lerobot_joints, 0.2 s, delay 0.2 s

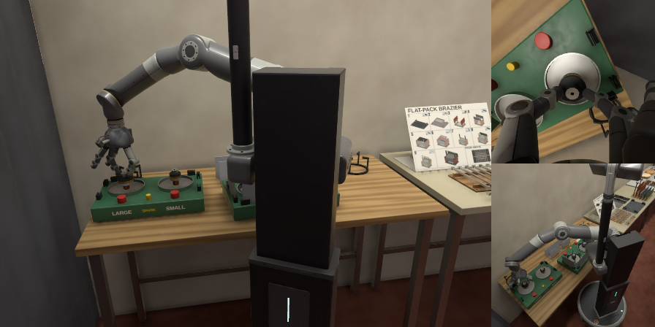R joints -80 65 13 55 -33 72 -12, 117 726 141, 0 0 -100, 12 99 0, 35, tips 0 -31 176, 30 125 157, 0 28 178, -30 114 166. Torso joints 907. Base. Camera -921 -193 656, 87 35 -36, 36 -93 -3
{"j1.pos": -79.6, "j2.pos": 64.9, "j3.pos": 12.7, "j4.pos": 55.0, "j5.pos": -33.1, "j6.pos": 72.0, "j7.pos": -11.8, "grip.pos": 23, "thumb_x.pos": 0.0, "thumb_y.pos": -30.5, "thumb_z.pos": 175.7, "index_x.pos": 30.3, "index_y.pos": 124.6, "index_z.pos": 156.8, "middle_x.pos": 0.0, "middle_y.pos": 28.1, "middle_z.pos": 177.9, "ring_x.pos": -30.3, "ring_y.pos": 114.3, "ring_z.pos": 165.7, "t1.pos": 907.2, "forward.pos": 0.0, "left.pos": 0.0, "turn_left.pos": 0.0}

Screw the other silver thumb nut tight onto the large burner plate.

{"j1.pos": -76.1, "j2.pos": 66.0, "j3.pos": 20.3, "j4.pos": 54.8, "j5.pos": -41.2, "j6.pos": 73.4, "j7.pos": -57.1, "grip.pos": 23, "thumb_x.pos": 0.0, "thumb_y.pos": -31.3, "thumb_z.pos": 175.7, "index_x.pos": 30.3, "index_y.pos": 124.0, "index_z.pos": 157.3, "middle_x.pos": 0.0, "middle_y.pos": 27.5, "middle_z.pos": 177.8, "ring_x.pos": -30.3, "ring_y.pos": 120.0, "ring_z.pos": 160.7, "t1.pos": 907.2, "forward.pos": 0.0, "left.pos": 0.0, "turn_left.pos": 0.0}
